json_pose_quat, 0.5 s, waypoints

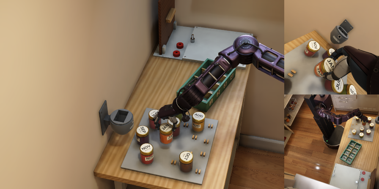R 578 7 127, 0 0 -100, 99 17 0, 45, tips 12 11 105, 20 69 105, 5 69 105, -9 35 47, -18 35 43. Base. Camera 37 1151 1417, 37 -66 -66, -89 -45 -4
{"arm": {"position": [0.578, 0.007, 0.127], "rotation": [0.000, 0.643, 0.766, 0.000], "gripper": 0.045, "thumb": [0.012, 0.011, 0.105], "index": [0.020, 0.069, 0.105], "middle": [0.005, 0.069, 0.105], "ring": [-0.009, 0.035, 0.047], "little": [-0.018, 0.035, 0.043]}, "base": [0.000, 0.000, 0.000]}

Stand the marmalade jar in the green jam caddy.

{"arm": {"position": [0.539, -0.068, 0.172], "rotation": [0.001, 0.643, 0.766, 0.000], "gripper": 0.031, "thumb": [0.013, 0.030, 0.102], "index": [0.019, 0.059, 0.104], "middle": [0.005, 0.059, 0.103]}}
